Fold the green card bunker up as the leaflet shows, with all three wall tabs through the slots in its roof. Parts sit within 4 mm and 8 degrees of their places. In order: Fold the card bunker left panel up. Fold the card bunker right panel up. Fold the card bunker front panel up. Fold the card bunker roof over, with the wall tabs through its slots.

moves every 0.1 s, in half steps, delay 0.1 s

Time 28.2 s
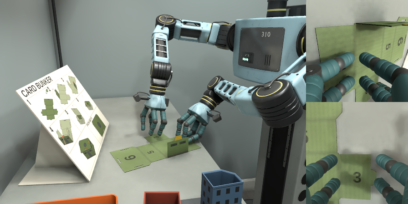C517 R496590461483596479454511588049t519467631i519532631m481532631r481468631e514499538 L525592449438572468436431467005t519510631i519489631m481489631r481511631e575544393

R502514499 L502514501e488484505
R502516499 L502512501e489484503
R502516499 L501510498e489484501
R503512497 Li500499501m500499501
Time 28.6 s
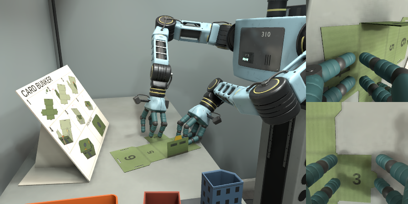C517 R496592461483596479453511588049t519467631i519532631m481532631r481468631e513500538 L525594450438572468437430466004t519510631i519491630m481491630r481511631e573542393

R504506493 L501506498
R505502491 Li500496502m500496502
R507502490
R507496491 Li500494503m500494503
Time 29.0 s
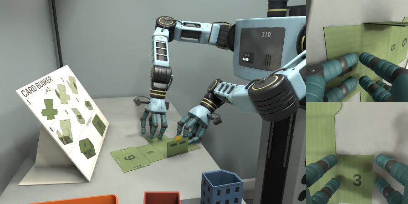C517 R496593460483596480453510588049t519467631i519532631m481534631r481468631e513501537 L525595450439572468436431466001t519510631i519493630m481493630r481511631e572541394

R504488493 Li500493503
R504476495m500498500 Lm500493503
R504464493m500497500 Li500492503m500492503
R508456488m500496500 Li500491503
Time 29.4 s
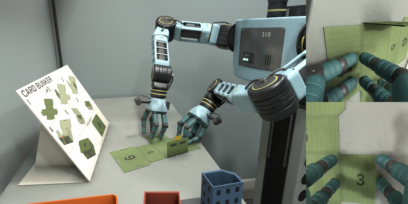C517 R497592459483596480453510588049t519467631i519532631m481535631r481468631e513500536 L525595450439572468436431466001t519510631i519493630m481493630r481511631e572541394

R511454482 Lm500491503
R513456477m500495500 Li500490503m500490503
R516458471m500494500
R517464467m500493499 Li500489504m500489504
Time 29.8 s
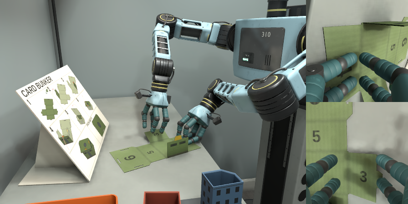C517 R498585457483596479453510588049t519467631i519532631m481536632r481468631e514497536 L525595450439572468436431466002t519510631i519492630m481492630r481511631e572541394

R517470469m500492499
R508484488m500491499 Li500489504m500489504
R495496509m500490499 Li500488504m500489504
R485514531 Lm500488504
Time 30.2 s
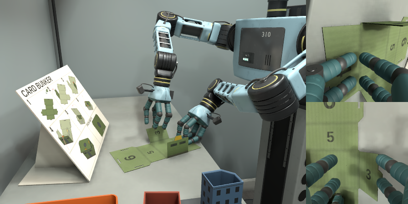C517 R500580453483596480453510588049t519467631i519532631m481535631r481468631e514495534 L525594450438572468437430466002t519510631i519492630m481492631r481511631e572541394

R479528544m500492499 Li500488504m500488503
R479542546 Li500487504
R480550540m500502500 Lm500487503
R486552527m500505501
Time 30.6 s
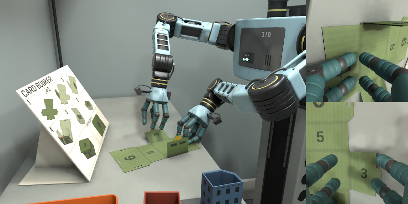C517 R497583459483596479453511588049t519467631i519532631m481526630r481468631e514497539 L525594450438572468437430466003t519510631i519491631m481491631r481511631e572541394

R493548517m500506501e497516497 Li500486504
R497534510e497512495 Lm500487504
R499518504e498502491 Lm500486504
Re499502496 Li500486504
